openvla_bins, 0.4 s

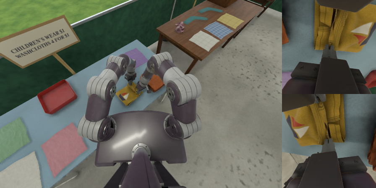R -20 -16 886, -30 54 78, 71 -42 56, 2. L -102 -99 926, -12 62 78, -74 47 -48, 5. Base. Camera 843, 0 -42 -91

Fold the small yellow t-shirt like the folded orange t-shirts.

129 126 127 130 130 127 50 130 126 127 130 130 127 48 128 128 128
